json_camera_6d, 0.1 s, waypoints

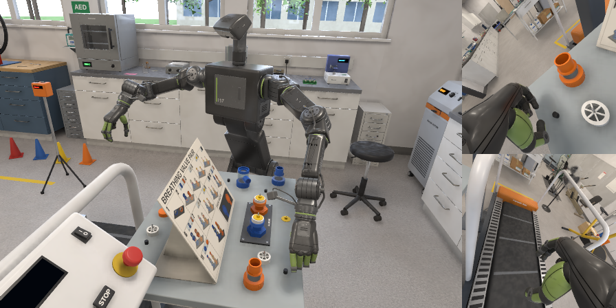R -500 -78 1333, -1 92 40, -62 31 -72, 64, tips 15 7 124, 24 86 126, 6 86 125, -10 41 66, -22 39 59. L 182 319 867, -1 90 43, 23 -41 88, 12, tips 17 -28 106, 17 -66 108, 6 -43 74, -10 -40 66, -21 -39 60. Base. Camera 692, 3 -90 -43
{"right": {"position": [-0.500, -0.078, 1.333], "rotation": [0.784, 0.255, -0.566, -0.620, 0.309, -0.721], "gripper": 0.064, "thumb": [0.015, 0.007, 0.124], "index": [0.024, 0.086, 0.126], "middle": [0.006, 0.086, 0.125], "ring": [-0.010, 0.041, 0.066], "little": [-0.022, 0.039, 0.059]}, "left": {"position": [0.182, 0.319, 0.867], "rotation": [-0.972, -0.112, 0.205, 0.233, -0.413, 0.880], "gripper": 0.012, "thumb": [0.017, -0.028, 0.106], "index": [0.017, -0.066, 0.108], "middle": [0.006, -0.043, 0.074], "ring": [-0.010, -0.040, 0.066], "little": [-0.021, -0.039, 0.060]}, "base": [0.000, 0.000, 0.000]}

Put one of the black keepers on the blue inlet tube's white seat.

{"right": {"position": [-0.501, -0.078, 1.333], "rotation": [0.784, 0.252, -0.567, -0.621, 0.313, -0.719], "gripper": 0.064, "thumb": [0.015, 0.007, 0.124], "index": [0.024, 0.086, 0.126], "middle": [0.006, 0.086, 0.125], "ring": [-0.010, 0.041, 0.065], "little": [-0.021, 0.039, 0.059]}, "left": {"position": [0.177, 0.324, 0.869], "rotation": [-0.972, -0.111, 0.207, 0.235, -0.413, 0.880], "gripper": 0.013, "thumb": [0.017, -0.028, 0.106], "index": [0.017, -0.065, 0.108], "middle": [0.006, -0.043, 0.075], "ring": [-0.010, -0.040, 0.067], "little": [-0.021, -0.039, 0.060]}, "base": [0.000, 0.000, 0.000]}
